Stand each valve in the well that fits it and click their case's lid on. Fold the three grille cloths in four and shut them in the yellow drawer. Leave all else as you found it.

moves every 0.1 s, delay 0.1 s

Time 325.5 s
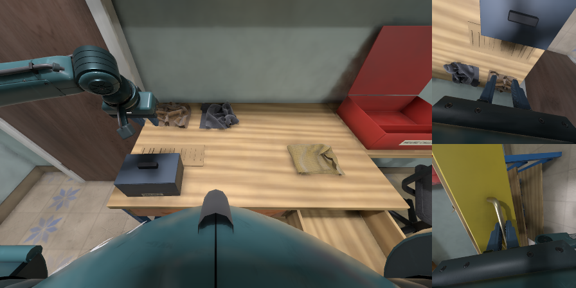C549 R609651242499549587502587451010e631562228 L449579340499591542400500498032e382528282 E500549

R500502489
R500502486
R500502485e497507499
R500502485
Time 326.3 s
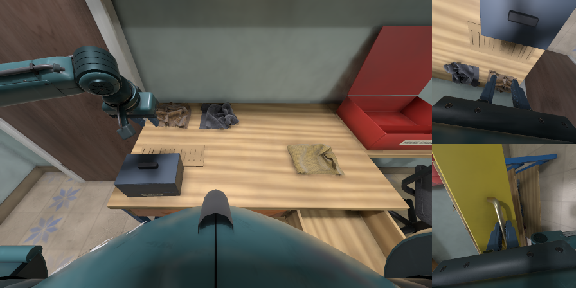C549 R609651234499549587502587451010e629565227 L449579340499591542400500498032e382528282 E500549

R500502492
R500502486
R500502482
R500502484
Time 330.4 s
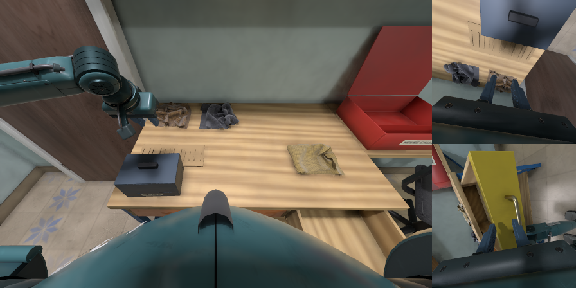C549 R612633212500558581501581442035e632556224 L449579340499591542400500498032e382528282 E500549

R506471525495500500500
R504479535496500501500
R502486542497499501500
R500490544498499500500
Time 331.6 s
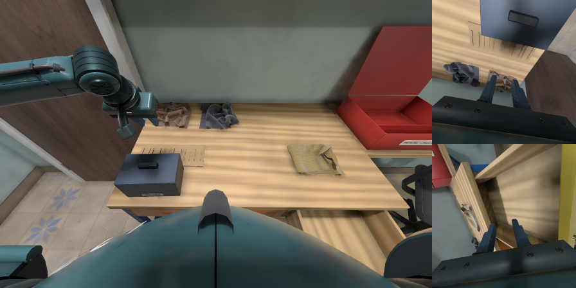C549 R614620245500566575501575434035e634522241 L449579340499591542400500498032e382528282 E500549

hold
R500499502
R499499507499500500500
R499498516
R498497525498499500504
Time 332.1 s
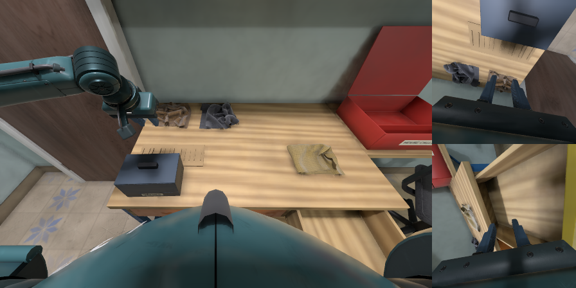C549 R613620248500566575501575434035e633520242 L449579340499591542400500498032e382528282 E500549

R497496536497499500500
R497495545496500500504
R496494550496500500500
R496493547495500501500e488473499
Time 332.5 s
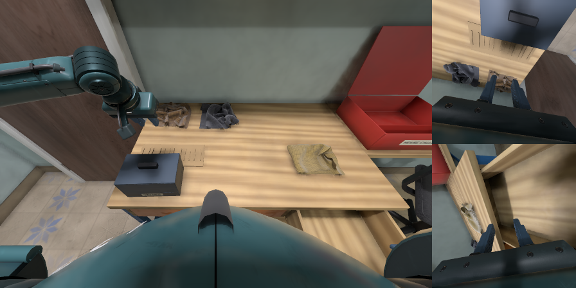C549 R612618267500570571501571430041e629508245 L449579340499591542400500498032e382528282 E500549

R497495529e493483489
R499498510e498494480
Re501499477
Re501500476
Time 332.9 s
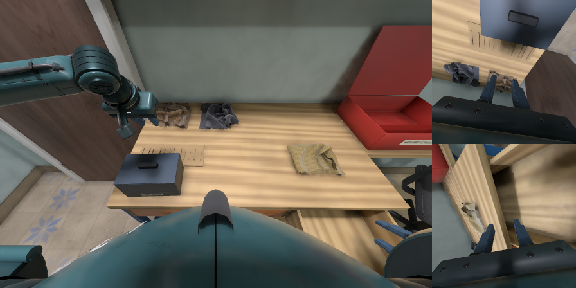C549 R611616274499572569500569428041e628503237 L449578340499591542400500498032e382528282 E500549

R500500500e500501476
Re499502476
R500500500500499500500e498502475
Re498503475
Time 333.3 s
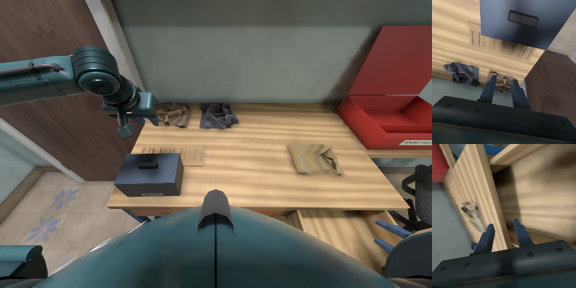C549 R611616274499572569500569428041e627504227 L449579340499591542400500498032e382528282 E500549

R500500500e497504475
Re496506475
Re496506475
R500499501e495506475
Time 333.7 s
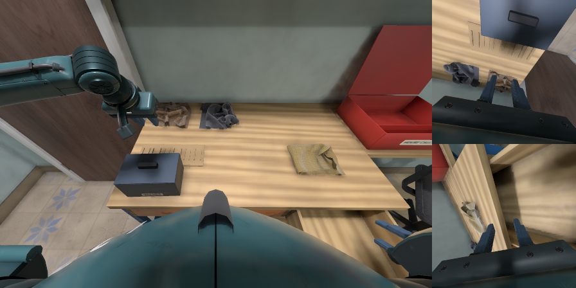C549 R611616274499572569500569428041e626506216 L449578340499591542400500498032e382528282 E500549

Re494507475
Re493509473
Re493510474
Re493510477
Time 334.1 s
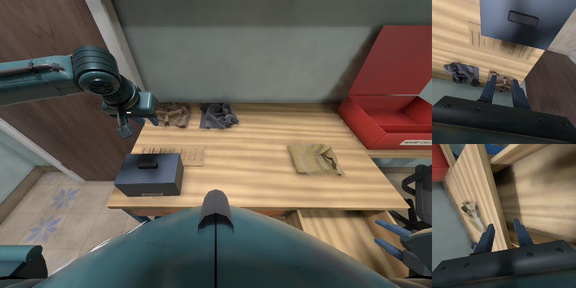C549 R611616274499572569500569428041e623509205 L449578340499591542400500498032e382528282 E500549

Re492511477
R500500500500500499500e491512477
Re492511480
Re493510484
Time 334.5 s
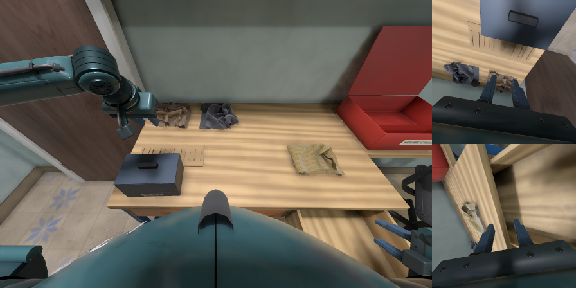C549 R611616274500572569501569428041e620514195 L449579340499591542400500498032e382528282 E500549

Re494508488
R500500500e494508489
Re495507491
hold
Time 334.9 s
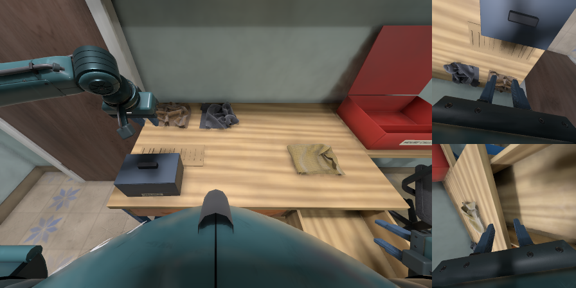C549 R611616274500572569501569428041e617518190 L449579340499591542400500498032e382528282 E500549

Re496505493
hold
Re496506494
hold
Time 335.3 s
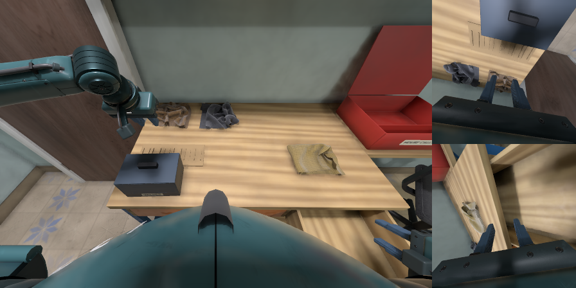C549 R611616274500572569501569428041e616520188 L449579340499591542400500498032e382528282 E500549

hold
Re497505496
hold
hold
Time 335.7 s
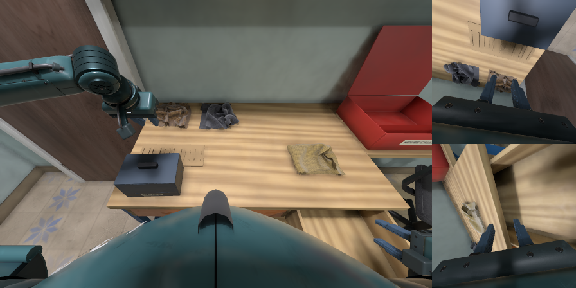C549 R611616274500572569500569428041e615521186 L449579340499591542400500498032e382528282 E500549

R500499505499499500500e503500503
R499496523496499500500e522491532
R496494539492500500500e536481561
R493496540490500500500e532480567
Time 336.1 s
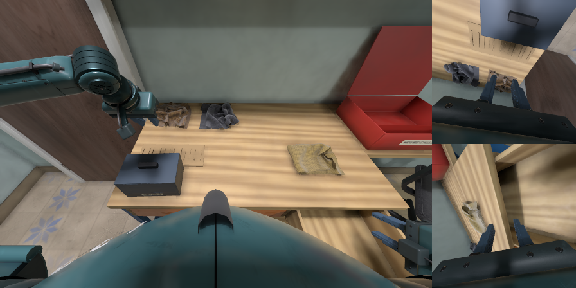C549 R611614284499576565501565424041e623517200 L449579340499591543400500498032e382528282 E500549

R493496534490500500500
R495494531491501500500
R495494532490501500500e508493544
R495494534489500500500e507503536
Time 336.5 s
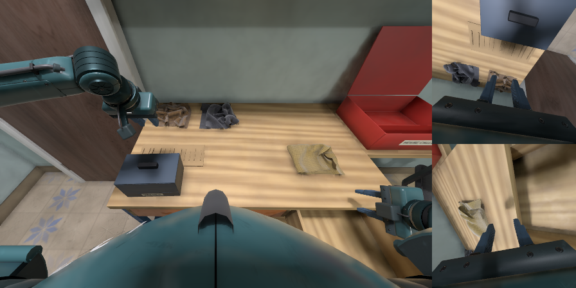C549 R608613298500585553501553415041e630511223 L449579340499591542400500498032e382528282 E500549

R494495536489500500500e509515531
R492496542487500499500e513536530
R489498546485499500500
R488501544484499500500
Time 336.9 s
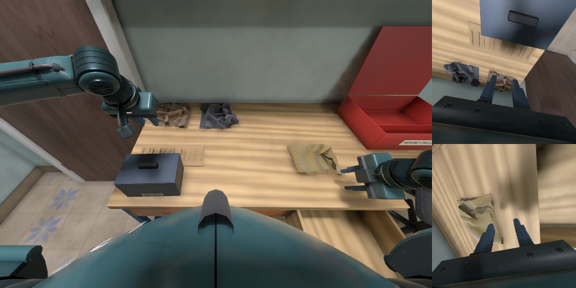C549 R604611316500594535501535406041e635527237 L449579340499591542400500498032e382528282 E500549

R489504542485500500500e496589541
R489506542485500500500e482581552
R488506544485500499500e472562561
R488506538487500498500
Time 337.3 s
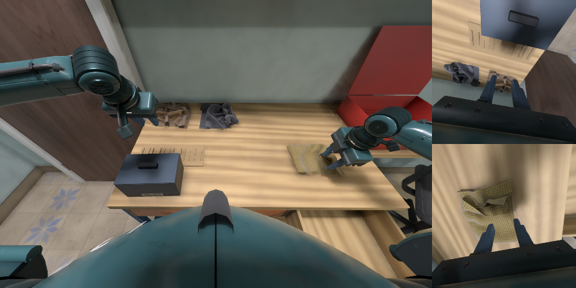C549 R599614334499599511501511401041e628561258 L449579340499591542400500498032e382528282 E500549

R491503530490500498500
R495502519494500499500
R498501510497500499500
R500501504
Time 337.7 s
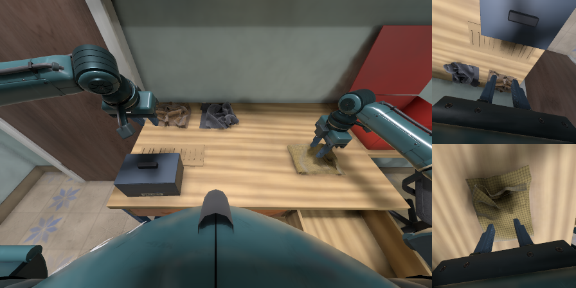C549 R596614343499600500501500400041e620566272 L449578340499591542400500498032e382528282 E500549

hold
hold
R500503500
R500507500500500500496
R500512499
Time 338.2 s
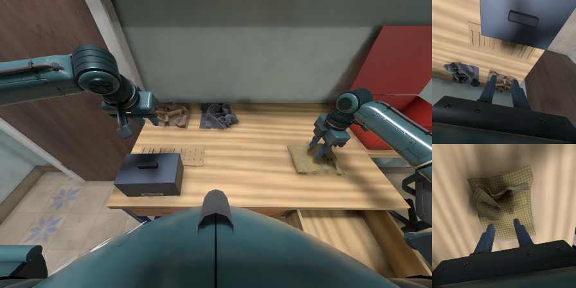C549 R596616343500600500501500400041e619567272 L449578340499591542400500498032e382528282 E500549

R500516498500500500497
R501517498
R503515499
R508510499
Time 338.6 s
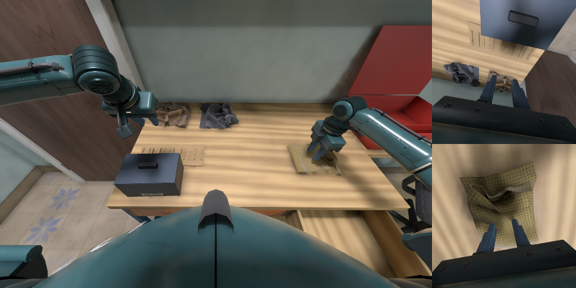C549 R597622342500600500501500400034e619569271 L449578340499591542400500498032e382528282 E500549

R514505499
R517501500
R518501500
R518501500
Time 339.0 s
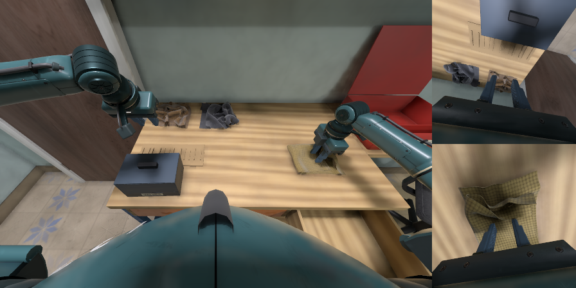C549 R603624342500600500501500400034e620568269 L449578340499591542400500498032e382528282 E500549

R518501500
R517502501
R515504500
R511505500
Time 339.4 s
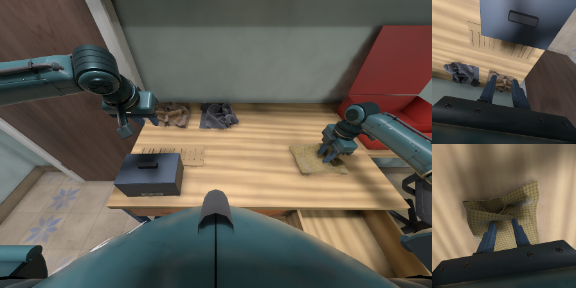C549 R610625342500600500501500400034e621567268 L449578340499591542400500498032e382528282 E500549

R507506500
hold
hold
hold
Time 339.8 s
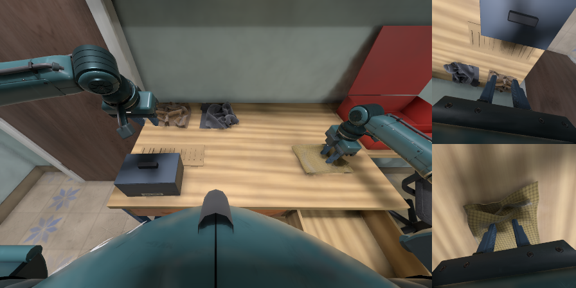C549 R613626343500600500501500400034e622567268 L449578340499591542400500498032e382528282 E500549

hold
R500502500
R500500500500501500497
R499495499
R498489499500502500500
R497485499500506500500
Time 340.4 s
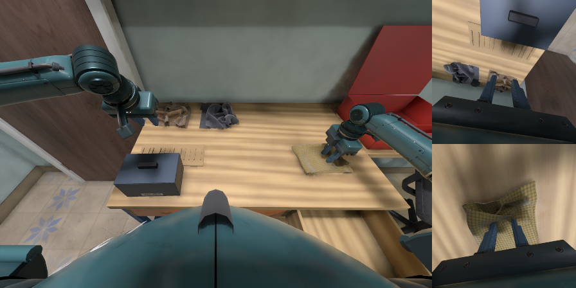C549 R612623342500600500499500400031e622566268 L449578340499591542400500498032e382528282 E500549

R497485499500509500500
R497488498500513500500
R497492497500516500500
R497494496500518500500
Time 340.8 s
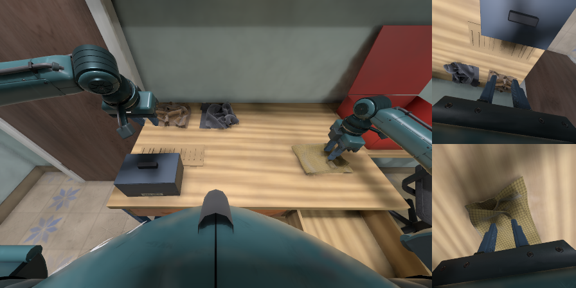C549 R611618341500600500481500402031e623565267 L449578340499591542400500498032e382528282 E500549

R497495497500518500497
R498496497500518500500
R498496496499518500500
R498496496499519500500
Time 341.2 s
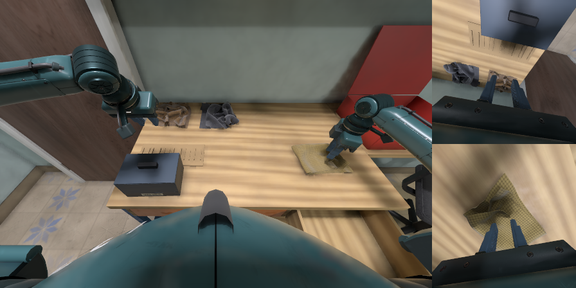C549 R610616340500600500455500411028e623565266 L449578340499591542400500498032e382528282 E500549

R498497497500519500500
R498499496500518500500
R499500496500518500500
R500500496500518500500
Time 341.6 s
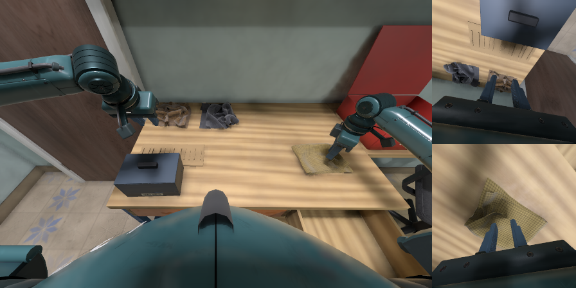C549 R609615338500600500432500427028e624565265 L449578340499591542400500498032e382528282 E500549

R500501497500518500497
R500501497500518501497
R499501496500519501500
R500501496500519500500
